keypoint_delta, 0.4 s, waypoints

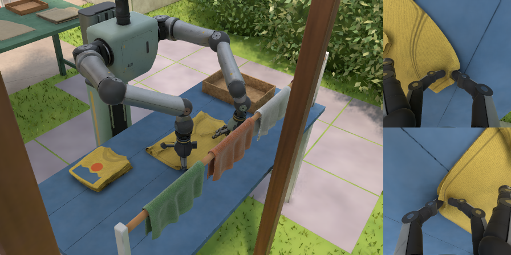R -5 1110 1172, -1 100 6, -13 -6 99, 8, tips 0 -17 143, 23 98 133, 0 9 143, -23 98 133. L 239 1109 1331, -5 100 4, 90 6 -43, 11, tips 0 18 143, 23 -99 132, 0 -10 144, -23 -99 132. Base. Camera 1908, 2 61 79, 100 -3 0

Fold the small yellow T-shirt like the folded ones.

R501500504498500508499500493t500507498i500491506m500491497r500491506 L496502502491500505511501495t500492498i500510508m500510496r500510508 B499500500
